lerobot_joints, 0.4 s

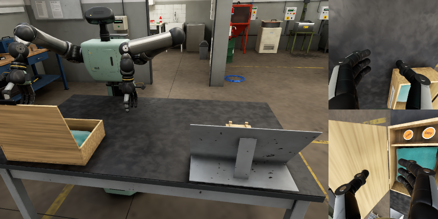R joints 126 19 -116 72 -69 16 -38, 729 -142 281, 45 3 -89, -89 -3 -45, 69, tips 0 -44 145, 23 43 146, 0 43 147, -23 43 147. L joints 134 54 -122 131 -76 14 -16, 438 263 141, 13 0 -99, 99 2 13, 61, tips 0 40 145, 23 -37 146, 0 -39 146, -23 -37 146. Torso joints 691. Base. Camera 1438 640 666, -87 -16 -46, -16 99 -3
{"right_j1.pos": 125.6, "right_j2.pos": 18.8, "right_j3.pos": -115.6, "right_j4.pos": 71.8, "right_j5.pos": -69.1, "right_j6.pos": 15.6, "right_j7.pos": -37.9, "right_grip.pos": 55, "right_thumb_x.pos": 0.0, "right_thumb_y.pos": -44.0, "right_thumb_z.pos": 145.2, "right_index_x.pos": 23.0, "right_index_y.pos": 42.7, "right_index_z.pos": 146.3, "right_middle_x.pos": 0.0, "right_middle_y.pos": 42.9, "right_middle_z.pos": 146.9, "right_ring_x.pos": -23.0, "right_ring_y.pos": 42.6, "right_ring_z.pos": 146.7, "left_j1.pos": 133.6, "left_j2.pos": 54.2, "left_j3.pos": -121.7, "left_j4.pos": 131.2, "left_j5.pos": -75.6, "left_j6.pos": 14.2, "left_j7.pos": -16.1, "left_grip.pos": 48, "left_thumb_x.pos": 0.0, "left_thumb_y.pos": 39.9, "left_thumb_z.pos": 145.1, "left_index_x.pos": 23.0, "left_index_y.pos": -37.5, "left_index_z.pos": 146.1, "left_middle_x.pos": 0.0, "left_middle_y.pos": -38.5, "left_middle_z.pos": 146.5, "left_ring_x.pos": -23.0, "left_ring_y.pos": -37.4, "left_ring_z.pos": 146.2, "t1.pos": 691.2, "forward.pos": 0.0, "left.pos": 0.0, "turn_left.pos": 0.0}

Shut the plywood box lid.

{"right_j1.pos": 127.7, "right_j2.pos": 12.6, "right_j3.pos": -115.3, "right_j4.pos": 67.7, "right_j5.pos": -64.3, "right_j6.pos": 10.2, "right_j7.pos": -34.2, "right_grip.pos": 56, "right_thumb_x.pos": 0.0, "right_thumb_y.pos": -44.5, "right_thumb_z.pos": 145.2, "right_index_x.pos": 23.0, "right_index_y.pos": 43.1, "right_index_z.pos": 146.3, "right_middle_x.pos": 0.0, "right_middle_y.pos": 43.2, "right_middle_z.pos": 146.9, "right_ring_x.pos": -23.0, "right_ring_y.pos": 43.0, "right_ring_z.pos": 146.7, "left_j1.pos": 133.7, "left_j2.pos": 54.2, "left_j3.pos": -121.7, "left_j4.pos": 131.1, "left_j5.pos": -75.6, "left_j6.pos": 14.3, "left_j7.pos": -16.1, "left_grip.pos": 48, "left_thumb_x.pos": 0.0, "left_thumb_y.pos": 40.2, "left_thumb_z.pos": 145.1, "left_index_x.pos": 23.0, "left_index_y.pos": -38.0, "left_index_z.pos": 146.0, "left_middle_x.pos": 0.0, "left_middle_y.pos": -38.3, "left_middle_z.pos": 146.5, "left_ring_x.pos": -23.0, "left_ring_y.pos": -37.7, "left_ring_z.pos": 146.2, "t1.pos": 690.5, "forward.pos": 0.0, "left.pos": 0.1, "turn_left.pos": 0.0}
